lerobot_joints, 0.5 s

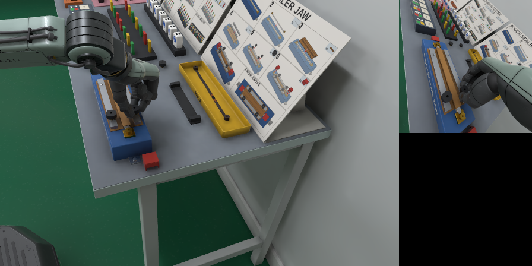R joints 26 10 85 32 -77 -61, 579 -114 876, -1 0 -100, 84 54 -1, 13, tips 19 42 148, 31 74 149, 8 74 149, -13 51 68. Torso joints 789. Base. Camera 375 -690 1361, 42 60 -68, 86 -51 7
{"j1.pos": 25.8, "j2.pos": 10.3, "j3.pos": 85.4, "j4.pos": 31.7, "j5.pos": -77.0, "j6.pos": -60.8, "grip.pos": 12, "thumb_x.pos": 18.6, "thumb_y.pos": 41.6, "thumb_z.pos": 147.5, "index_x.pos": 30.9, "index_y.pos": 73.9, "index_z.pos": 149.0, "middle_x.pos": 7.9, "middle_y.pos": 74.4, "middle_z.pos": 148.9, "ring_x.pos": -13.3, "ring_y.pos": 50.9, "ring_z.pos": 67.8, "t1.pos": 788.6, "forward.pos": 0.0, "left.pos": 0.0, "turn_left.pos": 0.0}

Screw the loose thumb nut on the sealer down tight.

{"j1.pos": 18.6, "j2.pos": 2.0, "j3.pos": 95.8, "j4.pos": 10.8, "j5.pos": -62.0, "j6.pos": -17.8, "grip.pos": 0, "thumb_x.pos": 22.5, "thumb_y.pos": 58.3, "thumb_z.pos": 141.6, "index_x.pos": 28.9, "index_y.pos": 66.7, "index_z.pos": 146.2, "middle_x.pos": 8.0, "middle_y.pos": 65.1, "middle_z.pos": 144.9, "ring_x.pos": -13.3, "ring_y.pos": 52.0, "ring_z.pos": 67.8, "t1.pos": 788.7, "forward.pos": 0.1, "left.pos": 0.0, "turn_left.pos": 0.0}
